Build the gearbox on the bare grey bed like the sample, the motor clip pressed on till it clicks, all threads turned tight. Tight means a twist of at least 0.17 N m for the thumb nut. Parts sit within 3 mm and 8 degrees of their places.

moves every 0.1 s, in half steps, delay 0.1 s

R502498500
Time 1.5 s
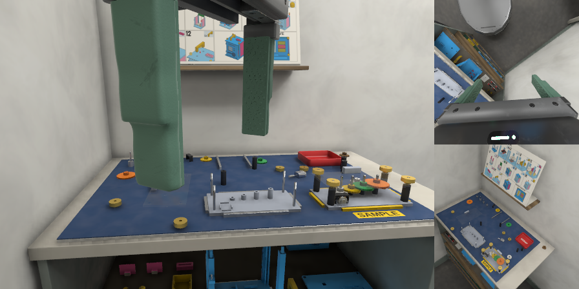C514 R501511294500600500454500411110e584414283

B500501498
B502503492
B504506484
B505510477
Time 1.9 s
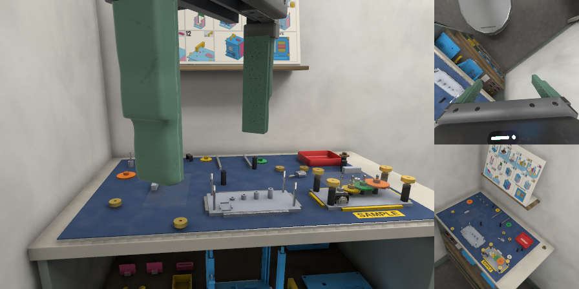C514 R501511295500600500452500412110e584414283

B506513469
B508515462
B511518455
B512521448
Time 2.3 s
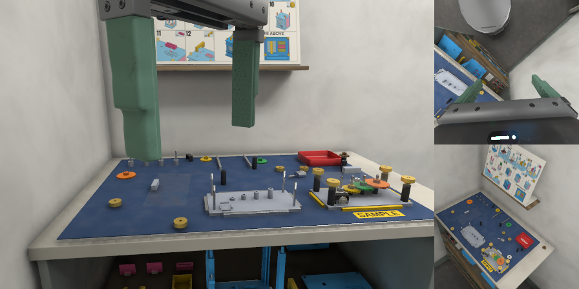C514 R497511304500600500444500417110e580414284

B513523442
B515524436
B516526432
B517528427
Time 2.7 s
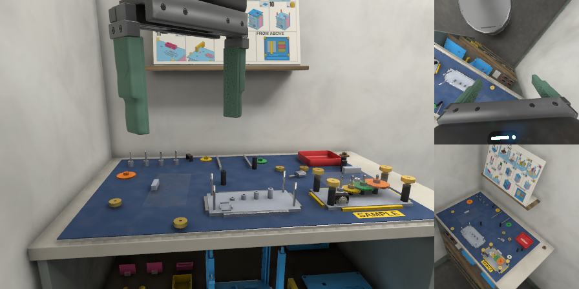C514 R494511321500600500430500429110e572414286

B518530424
B519531420
B519532418
B520532417
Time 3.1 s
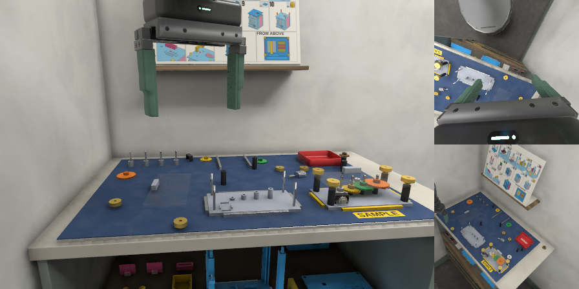C514 R494511343500600500415500447110e562414291

R502500500 B520533416
B520533416
B520532417
B520531418
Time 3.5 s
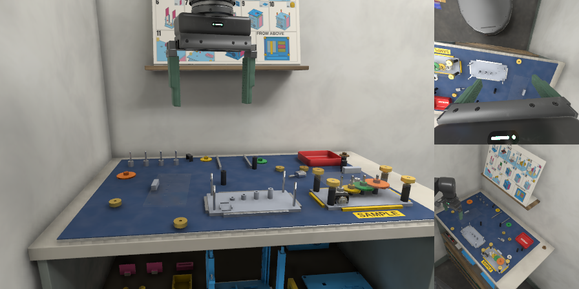C514 R500511366500600500405500470110e552414299

B519531420
B518530423
B517529427
B516527431
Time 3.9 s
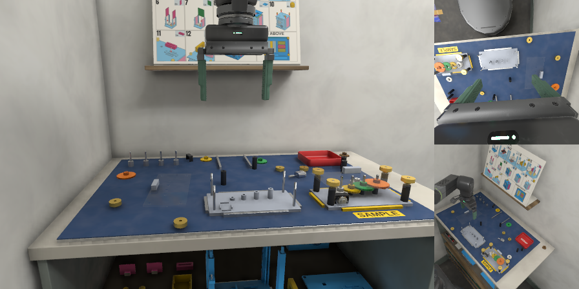C514 R510511387500600500400500493110e546414309

B515525436
B513523441
B512520447
B510518454
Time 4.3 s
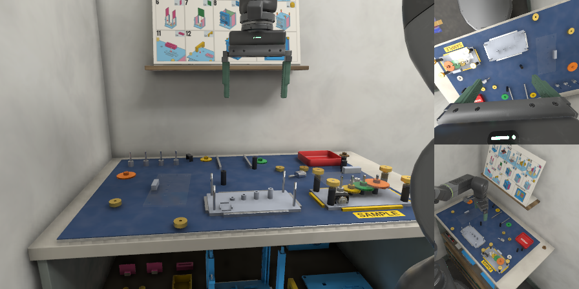C514 R522512400500600500401500512110e542414318

B509515461
B507513468
B505510476
B503507483
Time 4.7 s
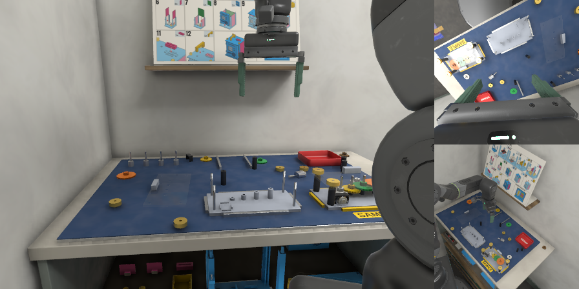C514 R530512408500600500403500523110e541414324

B502503491
hold
hold
hold
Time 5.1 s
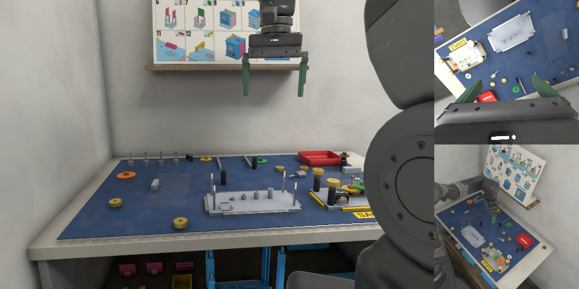C514 R532512409500600500403500525110e541414325

hold
hold
R500508498e500508500
R500522498e500522500
R500536498e500536500
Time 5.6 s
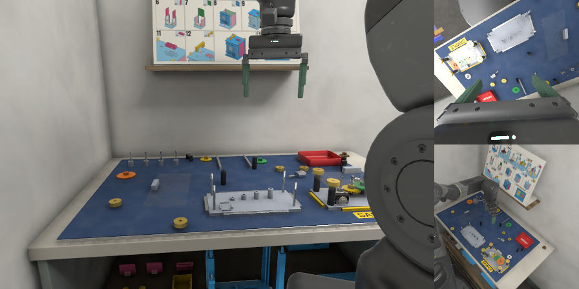C514 R532513409500600500403500525110e541414325

R502548498e500542502
R502550498e499544504
R500546500e499542504
R500540498e500540500
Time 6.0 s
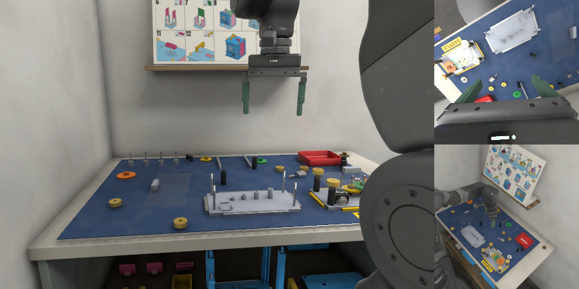C514 R532523409500600500403500525110e541423326

R500536498e500540498
R502538498e500542500
R500540498e500542500
R500538498e500542498
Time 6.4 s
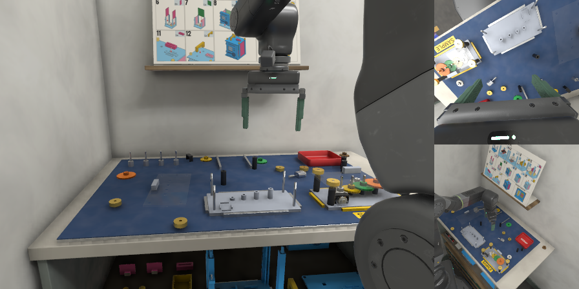C514 R532532409500600500403500525110e541432326

R500528498e501540494
Re501524496
hold
hold
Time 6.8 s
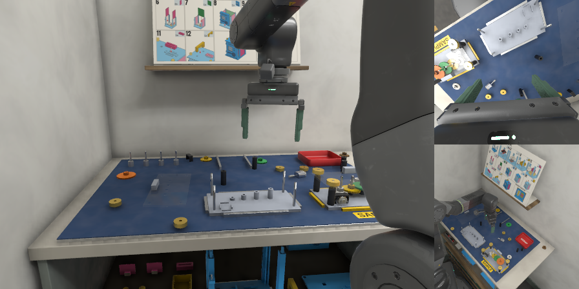C514 R532537409500600500403500525110e541439325

hold
hold
R511500506500490500500
R523502511500476502500
R530506515500458502500
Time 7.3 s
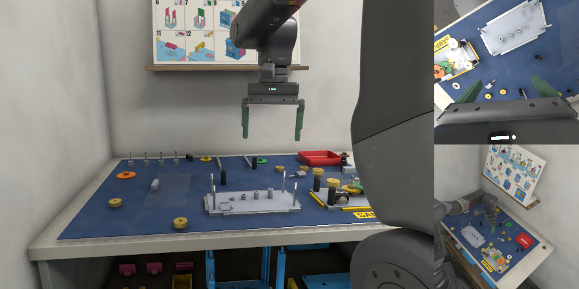C514 R533537409500600500403500522110e541439326

R532510515500444500460
R532514517502434500460
R530516517502430500460
R527518512500428500500
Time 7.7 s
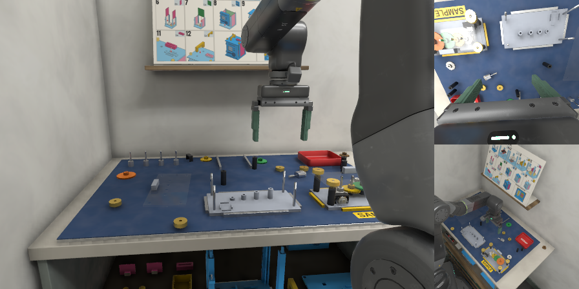C514 R539539413499600500401499484110e542440329

R523520511500426500460
R523520511502426500460
R523522509502428500463
R519522507500428498500
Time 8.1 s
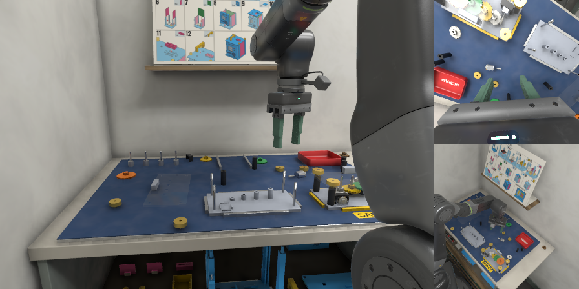C514 R545543416499600500424499435048e543442334

R519522509500426498500
R519522509500426500500
R519524509500428500500
R519526509502428500500
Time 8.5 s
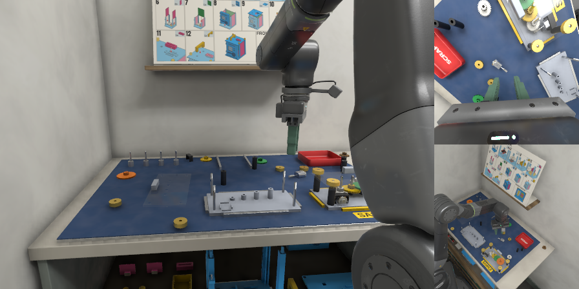C514 R549548418500600499469499405032e544443338

R519528509502428500500
R517528507500432500500
R513530506500440500500
R510528503500454500500
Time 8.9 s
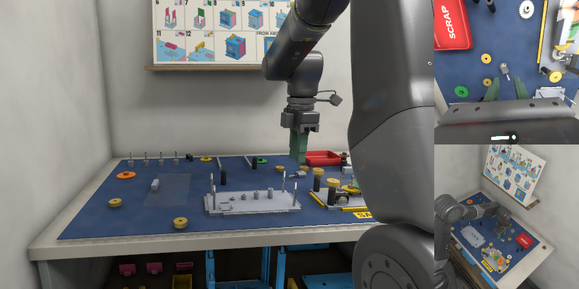C514 R553554420500600499521500402032e544445343

R506524501502470500500
R504514499502486500500
R502504498
hold
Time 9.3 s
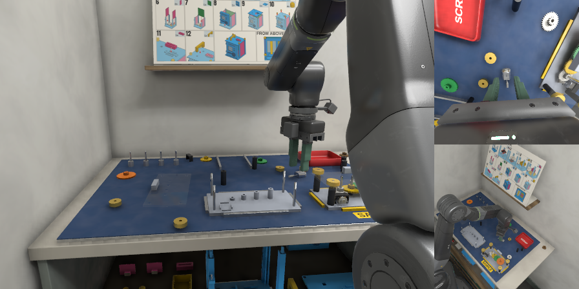C514 R554560421500600500544500410032e545447346

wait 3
R501498496
hold
hold
R500498498
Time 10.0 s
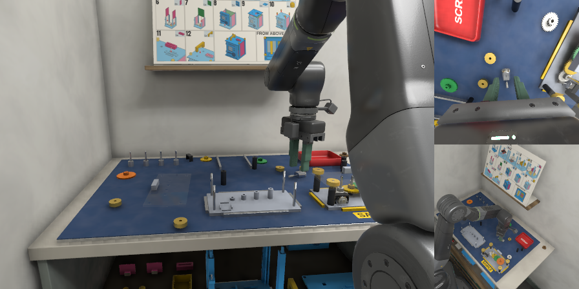C514 R554560421500600500544500410032e545447346

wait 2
R500508498
R500518498500502500500
R500524498
R500520498500500500468
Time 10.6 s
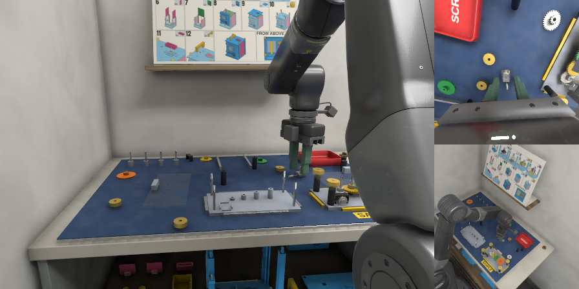C514 R554562421500600500543500410032e545447347

R500512498
hold
hold
R500498498
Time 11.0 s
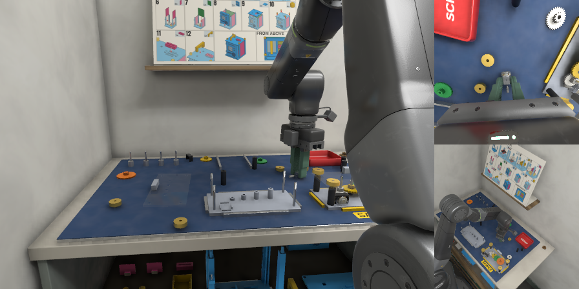C514 R554565421500600500544500410019e545448349

R500490498
R496482497500504500500
R484470485500520500500
R468462469500538500500
R448468452500556500500
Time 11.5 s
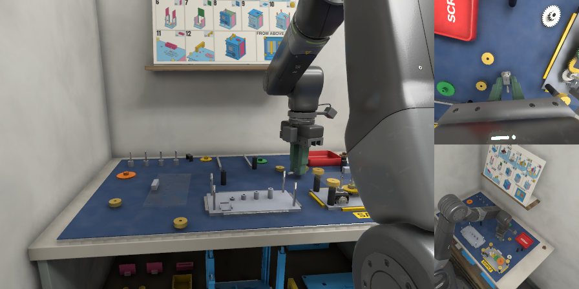C514 R553561420500600499538500407019e544447346

R436482442500570500500
R430492439500576500500
R430494437500576500500
R430496437500576500500
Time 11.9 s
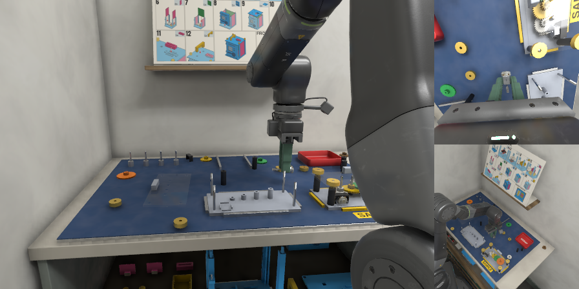C514 R540557409500600500490500400019e541442335

R430496437498578502500
R432494437498578502500
R432494437500578502500
R430496437500578500500
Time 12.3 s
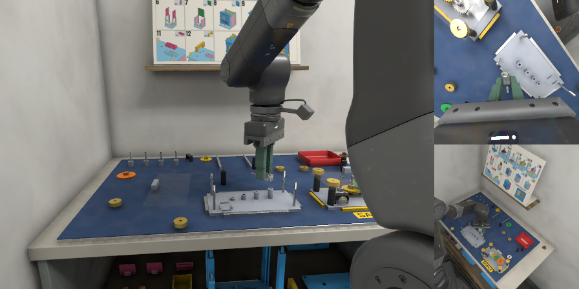C514 R525556395500600500438500421019e538439325

R430498439500576500500
R435502444500572502500
R445508449500566502500
R461518464498548502500
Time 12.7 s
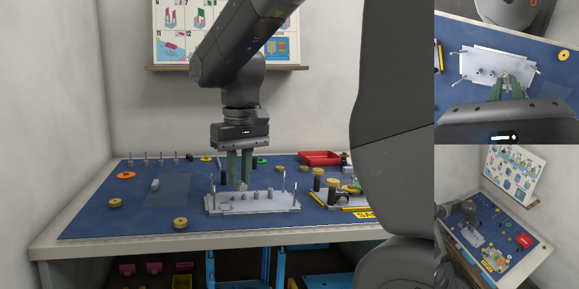C514 R510556382500600500406501466019e536438316

R477524478498528502500
R491518493500512500500
R498506498500504500500
hold
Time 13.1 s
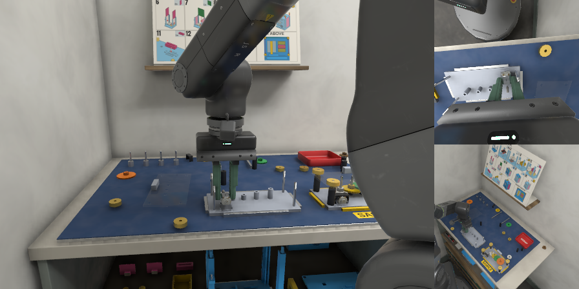C514 R504560377500600500400500490019e534438317

hold
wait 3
R502500502
hold
hold
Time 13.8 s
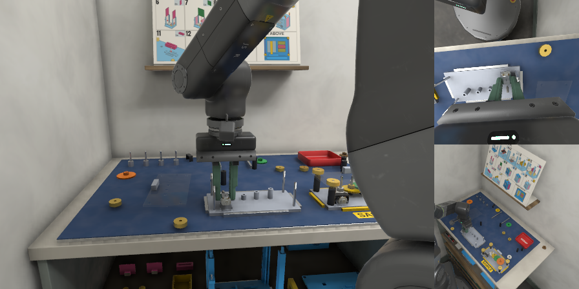C514 R504560377500600500400500490019e533438317

R502498498
hold
R502500498
R502504498502500500500
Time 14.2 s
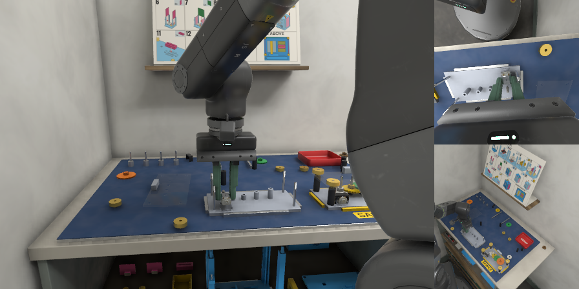C514 R504560377500600500400500490019e534438317

R502510498
R502514498
R502512500
hold
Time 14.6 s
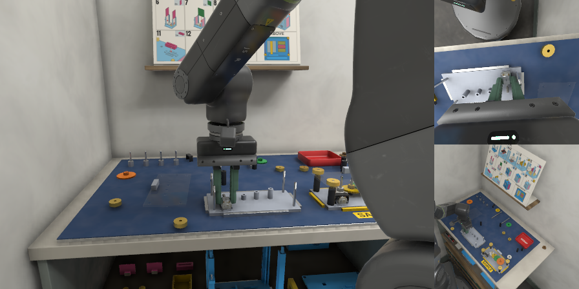C514 R504562377500600500400500490019e533438318

hold
R502496500
R500488500
hold
R500498500
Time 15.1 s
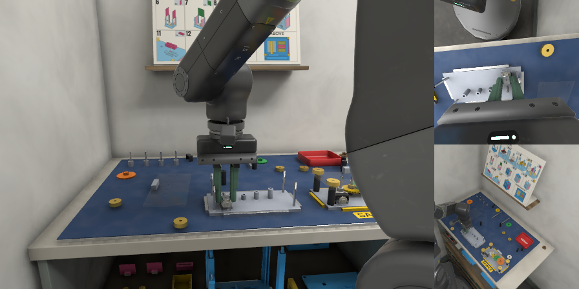C514 R504561377500600500400500490019e533438317

R502508500
R502512500
R502508500
hold
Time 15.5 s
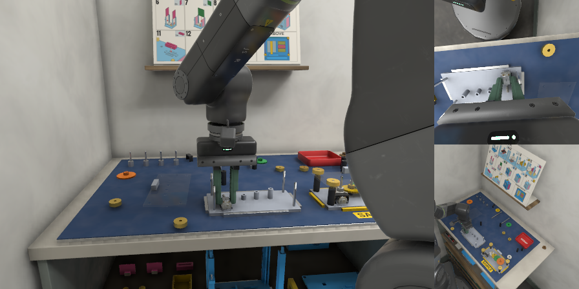C514 R504562377500600500400500490019e533438318

hold
R500494500
R500488500
R500490498
R501498496
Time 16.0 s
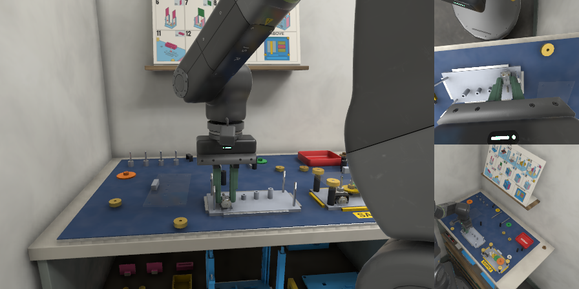C514 R504561378500600500400500490019e533438317

R501506496
R502512498
R502510500
hold
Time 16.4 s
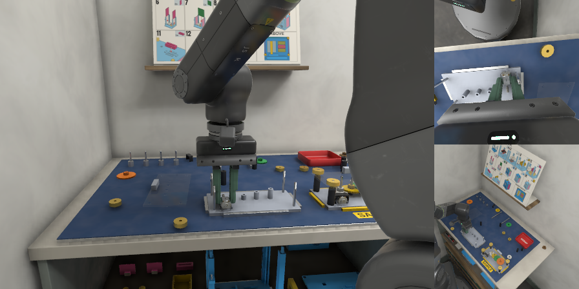C514 R504562377500600500400500490019e533438318

hold
R500502500500500500510
R500502500500500500507
hold
hold
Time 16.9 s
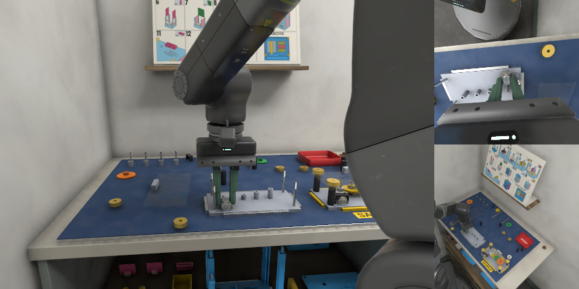C514 R504562377500600500400500490028e532438318

R502500498
hold
R502488500
R502470500
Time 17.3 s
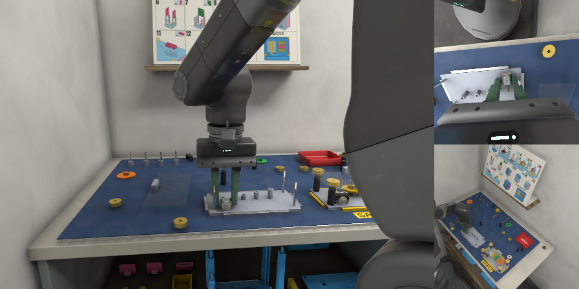C514 R504563377500600500400500490026e532438318

R500450500
R500438498
R496440514504498501500
R488452543508492501500
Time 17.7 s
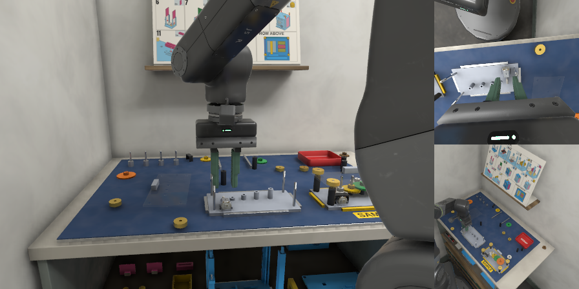C514 R504552377500600501400500490026e537437313

R477472575512488502500
R467494598516484502500
R464508610520482503500
R463510614521482505500
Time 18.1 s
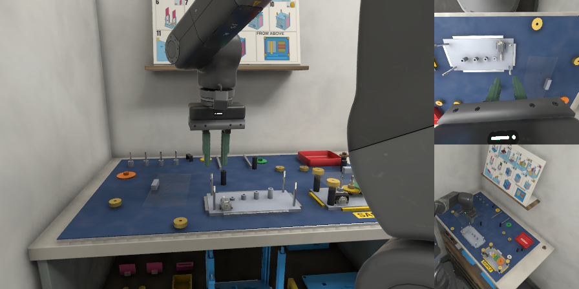C514 R498547394498599510402500480026e534438317

R461510614521482507500
R461510614519482507500
R461512614519482507500
R461510614521482507500
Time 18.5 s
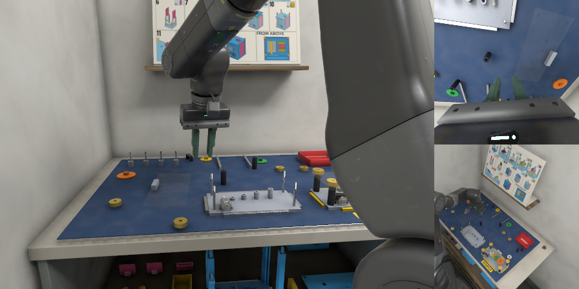C514 R490550419491597523405499468026e526443331

R461510612521482507500
R461510612521482509500
R466514608519482511500
R473518599517484509500
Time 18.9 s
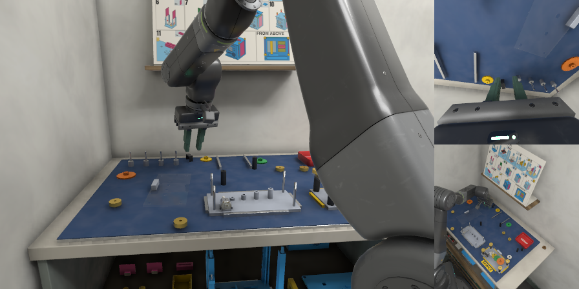C514 R481552443482592535411500455026e520451345

R482520578515488508500
R490520551509492505500
R498514528506494503500
R501506510504498503500
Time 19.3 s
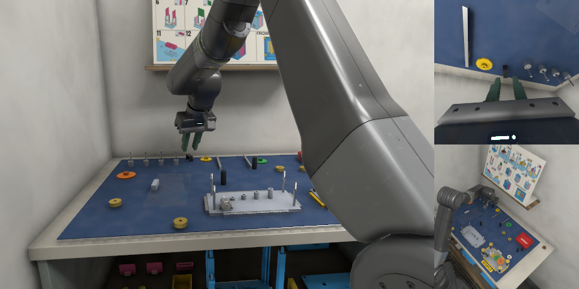C514 R478557458475588540415500448026e517459357

hold
hold
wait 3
R501496496
hold
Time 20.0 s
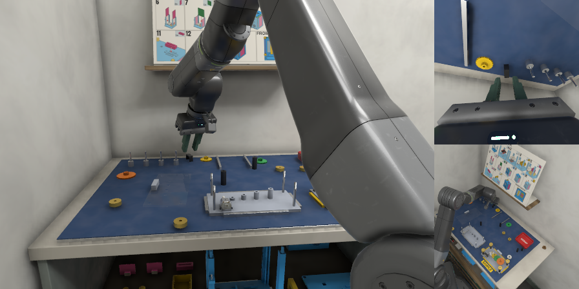C514 R478557459474588541415500447026e517460358

hold
hold
R500510498500508500500
R501522496500514500500
R501528496500512500500
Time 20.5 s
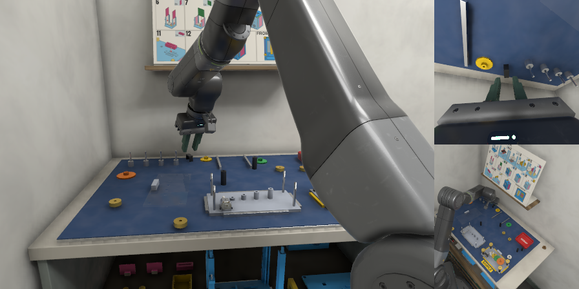C514 R478558459475588541414500449026e516460358

R502524498500506500474
R500512498
R500502498
hold
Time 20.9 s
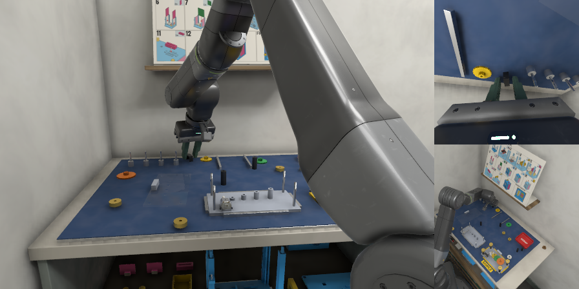C514 R478563459478588542411500454026e514462359

hold
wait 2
R500490498
R501482494500496500500
R501474478500480500500
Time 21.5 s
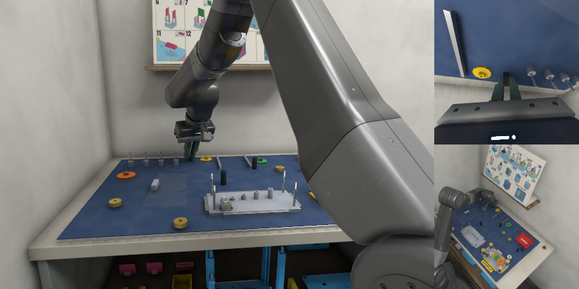C514 R478563459478588542411500454011e514461359

R502470458502462500500
R511474439500446500500
R519486428500434500500
R527496427500428502500
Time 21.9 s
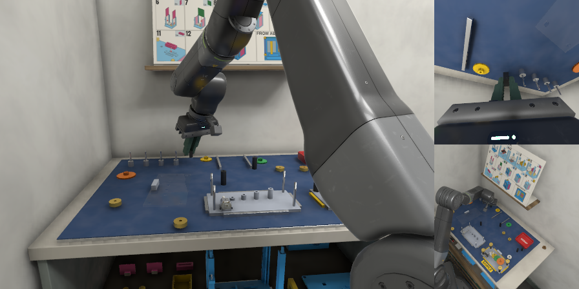C514 R479558451468588536425500433011e519456354

R537502429498428502500
R543504429498426500500
R545506430500428500500
R544510434500432500500
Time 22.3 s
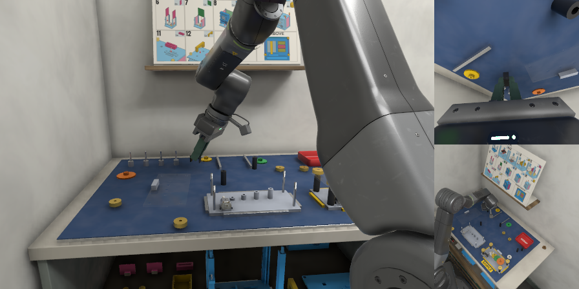C514 R486558436454588515470500405011e527452352

R541512441498440500500
R530514458498456500500
R520514473500472500500
R510514485500486500500
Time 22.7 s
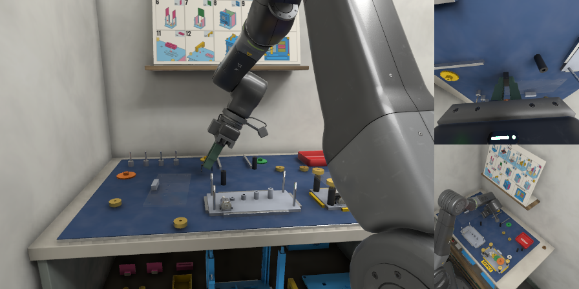C514 R493560424452588494512500401011e531452354

R503512492
R500508498
hold
hold
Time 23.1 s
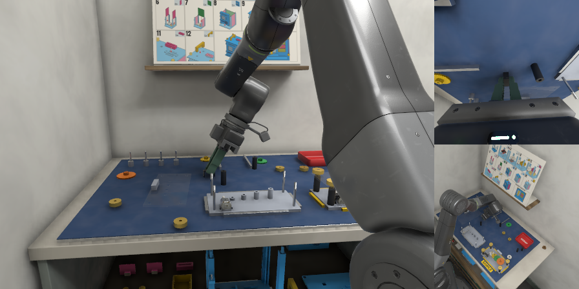C514 R495563423452588491518500402011e531453355

hold
R502498498500500500510
R502498498500500500509
hold
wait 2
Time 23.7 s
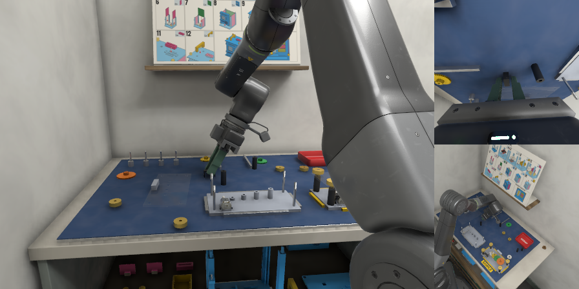C514 R495563423453588491518499402020e531453355

hold
R500490498
R500476498
R500470498501510496500
R502476502501528490500
